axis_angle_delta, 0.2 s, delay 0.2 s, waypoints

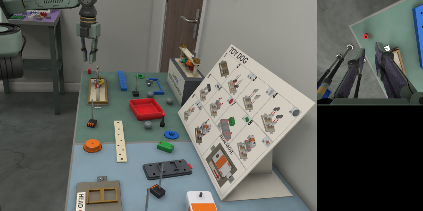R 547 223 85, 0 -1 -100, 79 -62 1, 21. Base. Camera 276 -950 497, 42 78 -46, 90 -43 10

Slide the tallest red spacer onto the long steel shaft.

position: 0.6 2.4 -2.2; rotation: 0.41 -0.17 -0.89 1.1
base: 0.0 0.0 0.0
